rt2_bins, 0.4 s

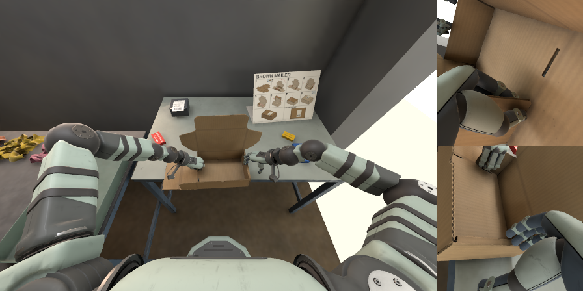R 459 -155 874, -1 5 -100, 64 77 3, 60, tips 13 2 105, 18 76 105, 4 73 104, -11 77 102. L 495 106 797, 26 0 -97, 2 100 0, 0, tips 13 -33 103, 18 -42 105, 3 -42 105, -11 -42 102. Base. Head 0 52. Camera 124 0 1465, 62 0 -79, 0 -100 0

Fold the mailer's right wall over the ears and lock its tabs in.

0 130 149 147 127 126 170 54 128 128 128 128 128 128 129 128 127 128 128 128 128 128 128 128 128 128 255 128 128 128 128 128 128 128 128 128 128 128 128 128 128 128 128 128
